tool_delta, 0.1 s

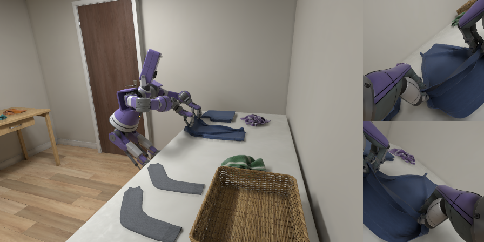R 42 541 1612, 14 99 -3, 97 -14 -20, 1, tips 15 34 125, 21 51 126, 3 50 127, -13 47 121. L 109 540 1797, 13 99 -7, -87 14 46, 0, tips 15 -38 124, 21 -52 126, 7 -52 126, -13 -47 122. Base. Camera 1393, -1 30 95, 100 5 0

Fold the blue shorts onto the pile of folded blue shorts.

R499496512498500500499t505541479i497474487m502485492r500501500 L499504513502500500500t505461478i498525487m498513493r500499499 B500500500
